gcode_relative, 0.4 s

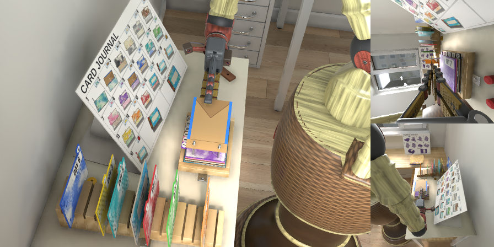R 386 104 908, -29 94 -16, 3 -16 -99, 2. Camera 99 953 1876, 24 -59 -77, -90 -43 5

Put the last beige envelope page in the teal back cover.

G91 G1 X-0.2 Y0.0 Z-29.4 A0.0 B0.0 C0.0 S0.0
